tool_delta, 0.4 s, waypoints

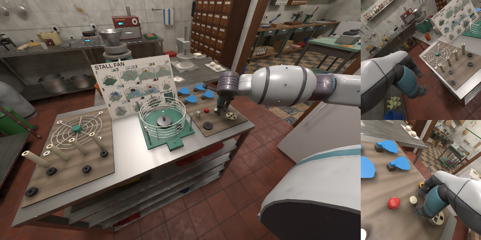R 245 468 558, 0 100 0, 59 0 81, 35, tips 21 31 153, 30 88 154, 6 85 154. L -620 212 68, 0 100 1, 19 1 -98, 18, tips 21 -31 153, 23 -84 155, 9 -54 93. Base. Head -33 45. Camera 496, 0 70 71, 100 0 0

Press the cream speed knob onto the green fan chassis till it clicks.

R498500489500500500499t500500500i500497500m500501500 L500500500500500500501t500500500i500500500m500500500 B500500500
